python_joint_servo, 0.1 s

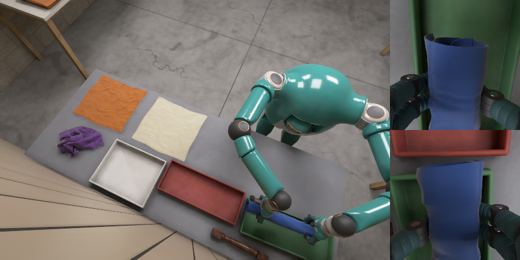R joints 116 43 -84 72 96 -82 -126, 617 -84 111, 10 0 -99, -99 0 -10, 34, tips 0 -26 145, 12 25 147, -12 25 147. L joints 107 49 -72 76 -92 88 50, 618 138 109, 11 0 -99, 99 -1 11, 34, tips 0 25 145, 12 -26 147, -12 -25 146. Torso joints 411. Base. Camera 784 -364 1116, -39 -13 -91, -37 93 2
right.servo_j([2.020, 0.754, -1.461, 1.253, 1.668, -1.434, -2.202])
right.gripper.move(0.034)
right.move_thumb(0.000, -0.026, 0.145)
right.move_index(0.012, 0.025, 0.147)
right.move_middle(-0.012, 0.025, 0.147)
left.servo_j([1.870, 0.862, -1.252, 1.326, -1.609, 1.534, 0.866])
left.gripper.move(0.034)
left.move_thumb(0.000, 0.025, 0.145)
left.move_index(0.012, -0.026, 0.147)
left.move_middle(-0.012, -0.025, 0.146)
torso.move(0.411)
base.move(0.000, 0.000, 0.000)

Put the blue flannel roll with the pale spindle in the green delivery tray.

right.servo_j([2.020, 0.753, -1.461, 1.252, 1.668, -1.435, -2.204])
right.gripper.move(0.020)
right.move_thumb(0.000, -0.009, 0.140)
right.move_index(0.012, 0.013, 0.143)
right.move_middle(-0.012, 0.012, 0.143)
left.servo_j([1.870, 0.861, -1.252, 1.324, -1.609, 1.534, 0.867])
left.gripper.move(0.019)
left.move_thumb(0.000, 0.009, 0.140)
left.move_index(0.012, -0.012, 0.143)
left.move_middle(-0.012, -0.013, 0.143)
base.move(0.003, 0.005, -0.001)
